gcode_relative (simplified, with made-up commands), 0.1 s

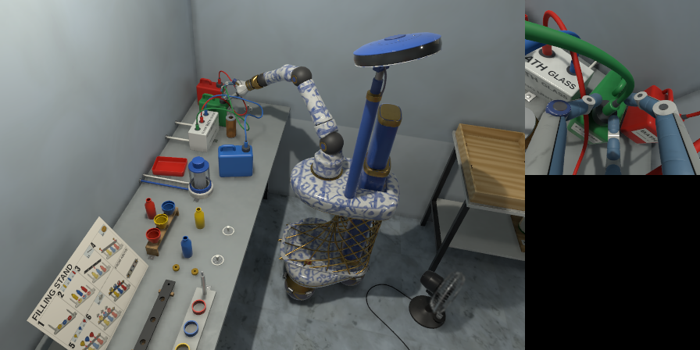R 677 -355 193, 88 7 -48, 10 -99 3, 35, tips 0 -26 147, 23 13 146, -19 14 146. Base. Camera 108 1546 1415, 13 -72 -68, -98 -20 3

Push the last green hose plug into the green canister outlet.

G91 G1 X-0.1 Y-0.4 Z-0.1 A0.0 B0.0 C0.0 S38.8
M100 (middle) -2.3 -0.8 0.9
